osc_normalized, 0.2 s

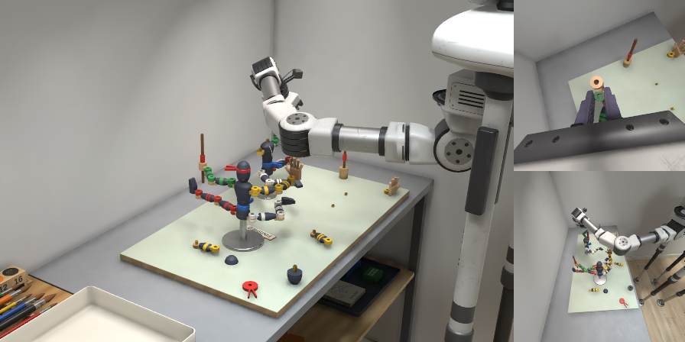R 848 -214 211, -4 -59 -81, -100 6 0, 18. Base. Camera -317 1373 866, 59 -71 -38, -77 -64 1

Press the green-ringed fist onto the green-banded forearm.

[-0.056, -0.013, -0.003, 0.009, -0.012, 0.006, 1.00, 0.000, 0.000, 0.000]
